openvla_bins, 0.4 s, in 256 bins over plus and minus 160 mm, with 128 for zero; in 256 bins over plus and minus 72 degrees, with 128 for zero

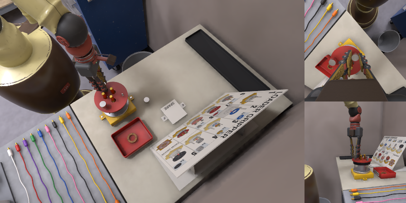R -196 -68 740, 5 42 91, 9 -91 41, 22. Base. Camera 784, -5 -41 -91

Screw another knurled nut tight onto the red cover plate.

128 128 128 128 128 128 72 128 128 128
